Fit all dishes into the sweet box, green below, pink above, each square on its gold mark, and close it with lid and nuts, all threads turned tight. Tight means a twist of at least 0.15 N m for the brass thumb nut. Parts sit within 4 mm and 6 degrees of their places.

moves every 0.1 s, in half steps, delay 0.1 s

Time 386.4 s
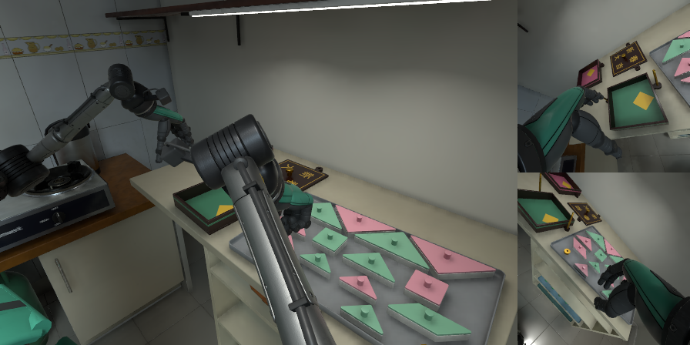C526 R506575345500600501549499587024t515527624i524566625m506566625r490540566l479539560e516562249 L443575438499600500451499413096t515512623i521394624m504394625r487393622l472396602e360572407

B541523494
B540522494
B538521495
B535520495
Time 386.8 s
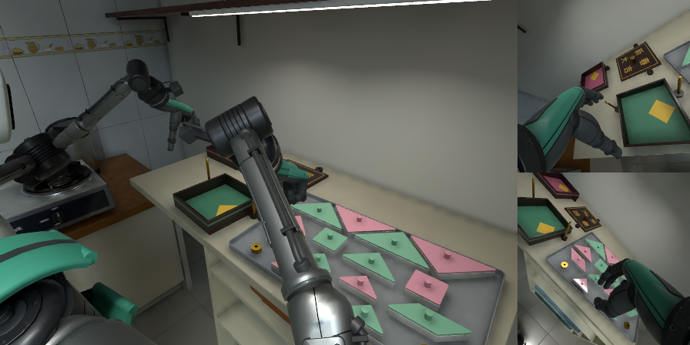C526 R507575363500600500551500586024t515527624i524566625m506566625r490540566l479539560e515562266 L446575457499600500450499414096t515512623i521394624m504394625r487393622l472396602e362572427

B532518496
B527516496
B523513497
B518510497
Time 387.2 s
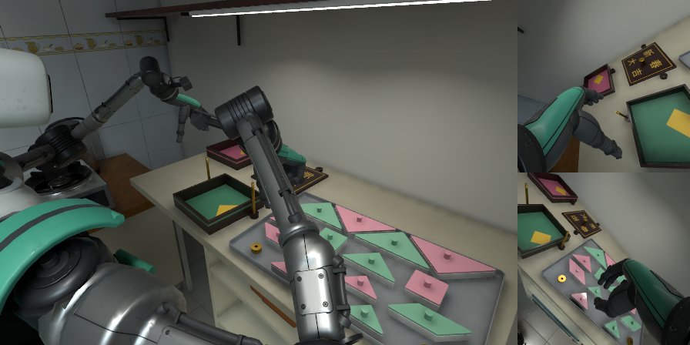C526 R508575377500600500552500585024t515527624i524566625m506566625r490540566l479539560e515562280 L448575472499600500449499414096t515512623i521394624m504394625r487393622l472396602e364572443

B513507498
B507504499
hold
hold
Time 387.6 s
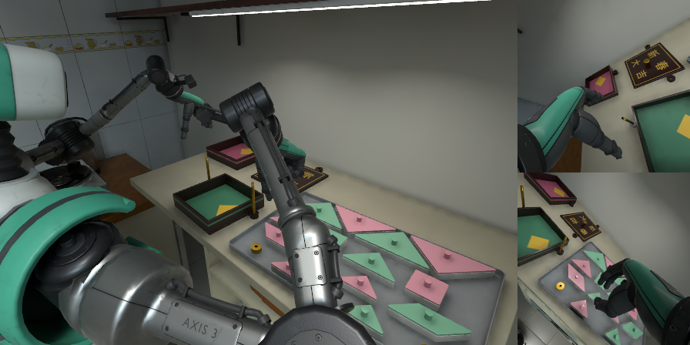C526 R508575383500600500552500585024t515527624i524566625m506566625r490540566l479539560e515562286 L449575479499600500448499415096t515512623i521394624m504394625r487393622l472396602e365572450

hold
hold
hold
E502502
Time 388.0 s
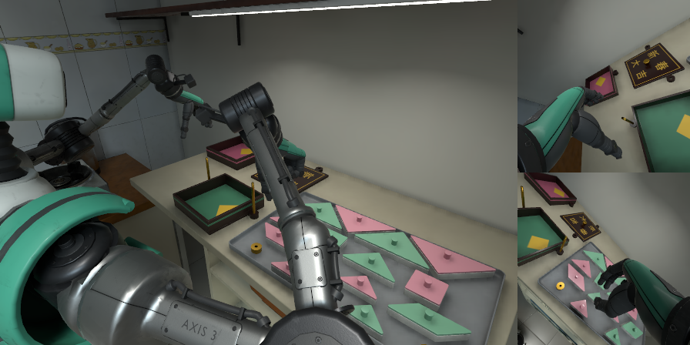C526 R508575383500600501552499585024t515527624i524566625m506566625r490540566l479539560e515562286 L449575478499600500448499415096t515512623i521394624m504394625r487393622l472396602e365572450

E519518
E547545
E578574
E595591
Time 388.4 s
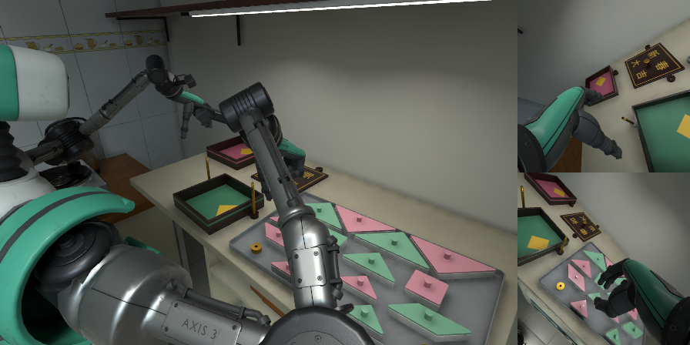C526 R508575383500600501552499585024t515527624i524566625m506566625r490540566l479539560e515562286 L449575478499600500448499415096t515512623i521394624m504394625r487393622l472396602e365572450

E592587
E566564
hold
hold
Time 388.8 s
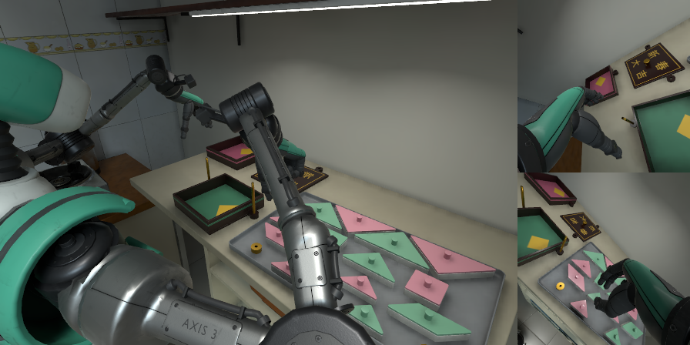C526 R508575383500600501552499585024t515527624i524566625m506566625r490540566l479539560e515562286 L449575478499600500448499415096t515512623i521394624m504394625r487393622l472396602e365572450

hold
hold
hold
hold
R503488503500498500500
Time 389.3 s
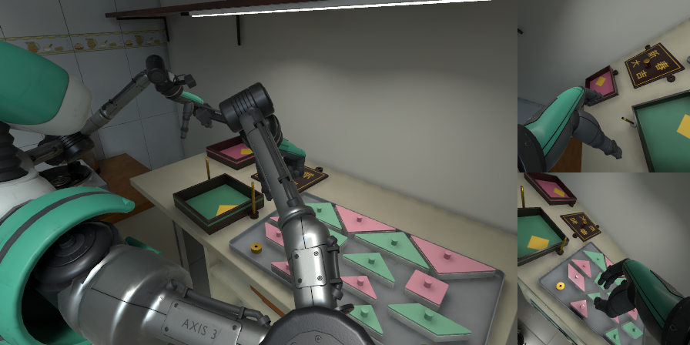C526 R508575383500600501552499585024t515527624i524566625m506566625r490540566l479539560e515562286 L449575478499600500448499415096t515512623i521394624m504394625r487393622l472396602e365572450

R507478511500494500500
R519488532500482500500
R534508555500470500500
R551532581500454500500
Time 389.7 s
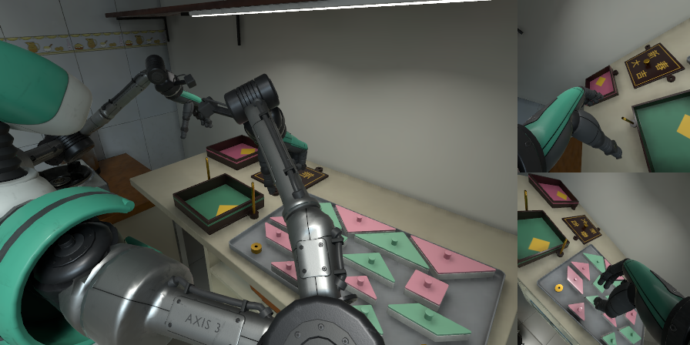C526 R510572386500600500547500588024t515527624i524566625m506566625r490540566l479539560e516561289 L449575478499600500448499415096t515512623i521394624m504394625r487393622l472396602e365572450

R565550601500442500500
R572566613502436499500
R574576619502434499500
R573578615502436499500e514512619
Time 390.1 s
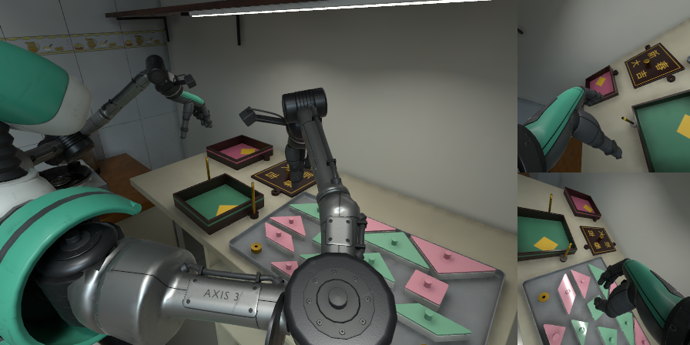C526 R523582405499600499510501599024t515527624i524566625m506566625r490540566l479539560e521562302 L449575478499600500448499415096t515512623i521394624m504394625r487393622l472396602e365572450

R569578610502438499500e502514630
R559578594503448497500e492522622
R545582575503458497500e484526608
R531574545503474497500
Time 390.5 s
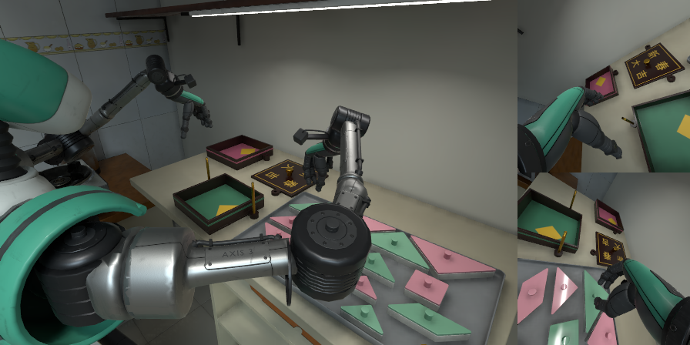C526 R537598427499600499467501594024t515527624i524566625m506566625r490540566l479539560e522566328 L449575478499600500448499415096t515512623i521394624m504394625r487393622l472396602e365572450

R516560522502486499500
R506544507
R501526502
R500512500501500498500
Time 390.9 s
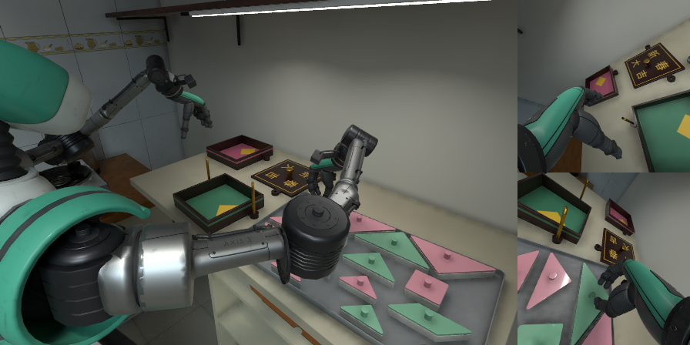C526 R542612434499600500455500589024t515527624i524566625m506566625r490540566l479539560e520571339 L449575478499600500448499415096t515512623i521394624m504394625r487393622l472396602e365572450

hold
hold
hold
hold
R499506498
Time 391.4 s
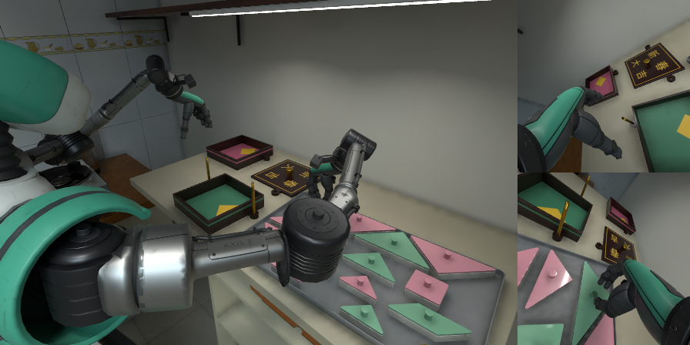C526 R542613434500600500455500589024t515527624i524566625m506566625r490540566l479539560e520571339 L449575478499600500448499415096t515512623i521394624m504394625r487393622l472396602e365572450

R501514496
R501526496
R501530498t500502500i500498500m500498500
R499528498t500504500i500496500m500496500
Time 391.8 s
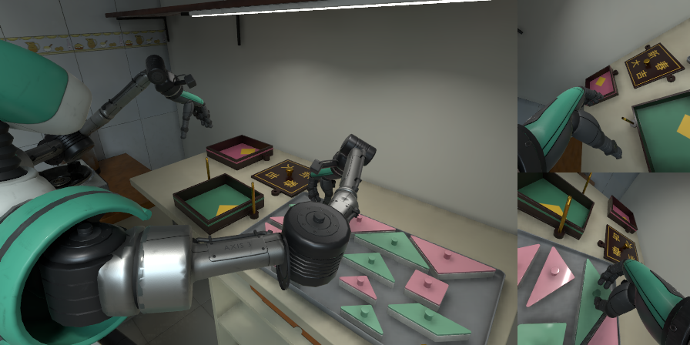C526 R542617433500600500455500589024t515527624i524566625m506566625r490540566l479539560e520572338 L449575478499600500448499415096t515512623i521394624m504394625r487393622l472396602e365572450

R500520500i500495500m500496500
Rt500503500i500495500m500496500
R500502500t500503500i500495500m500496500
Rt500503500i500495500m500496500
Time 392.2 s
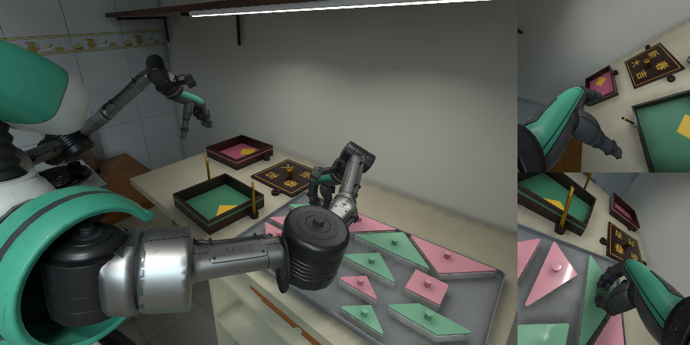C526 R542620433500600500455500589014t515531624i524560625m506561625r490540566l479539560e520574338 L449575478499600500448499415096t515512623i521394624m504394625r487393622l472396602e365572450

Rt500503500i500495500m500495500
Rt500503500i500495500m500495500
Rt500501500i500500499m500495500
Ri500499499m501500500
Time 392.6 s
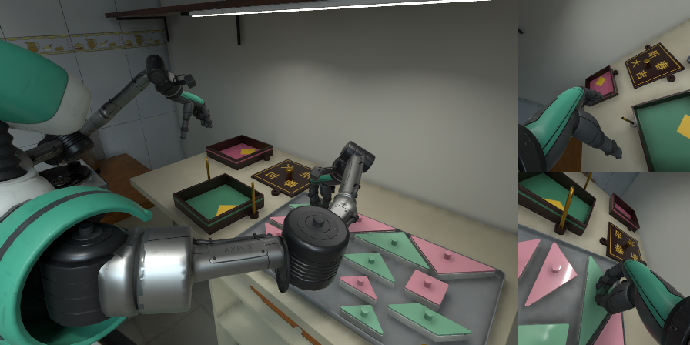C526 R542620434500600500455500589008t515533624i524556626m506556626r490540566l479539560e520574338 L449575478499600500448499415096t515512623i521394624m504394625r487393622l472396602e365572450

Rt500505499i499496499m500499499l500500499
Rr500500497l501500497
Rm500498499
R499498498r500500497l501500497 L498498501t500498501i500502501m500503500r500503500l500502501
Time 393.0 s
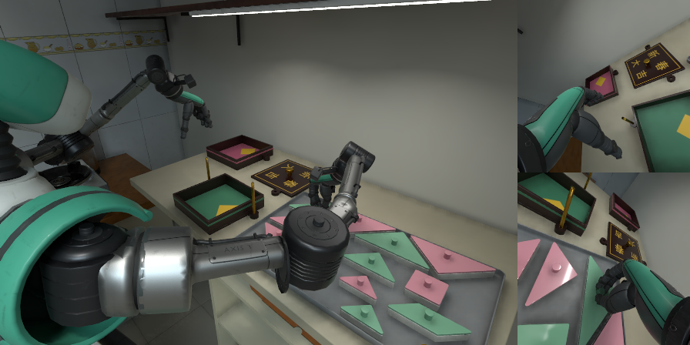C526 R542620433500600500455500589007t515534624i524556626m506556625r490540564l479539558e520574338 L449575478499600500448499415096t515512623i521394624m504394625r487393622l472396602e365572450

R499488498t500505499r500500497l500500498 L486494504t500492501i500508501m500508500r500508500l500506503
R498472501r500501498l500501498 L469488508500498500500t500489501i500511501m500512500r500512500l500508504
R487442506500508500500t501506498m499497499r500501498l500501498 L438478517500496500500t500487500i500513500m500512500r500512500
R468418511500518500500i499496499e507466488 L408470527500494500500t500488500i500511500m500512500r500512500l500505502
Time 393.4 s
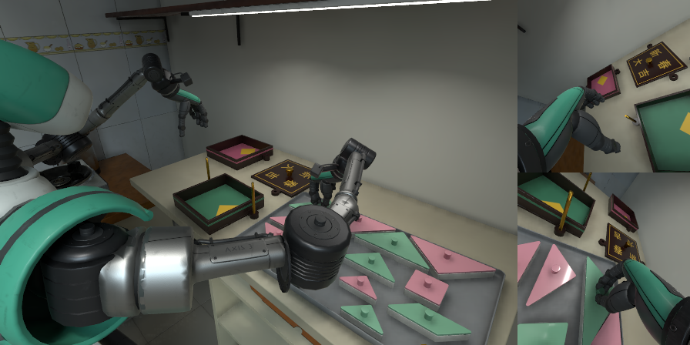C526 R542617433500600500455500590006t515534625i524555626m507556625r490540561l479540555e520573338 L445574480499600500449499414083t515502624i521405626m504404625r488404622l472403606e363572450

R437404519500534500500t501506498r500501498l500501498e508458477 L381468534500492500500t500488500i500511500m500512500r500512500l501507503
R408404527500548500500t501507498i499495498e507456479 L367472538500492500500t500486500i500512500m500512500r500512500l501512503
R383406536500562500500r499501498e501452496 L362480540500492500500t500487500i500511500m500512500r500512500l500515502
R368412542500570500500l500500499 L362492542500492500500t499500500i500500499m500501500r500505500l500510500
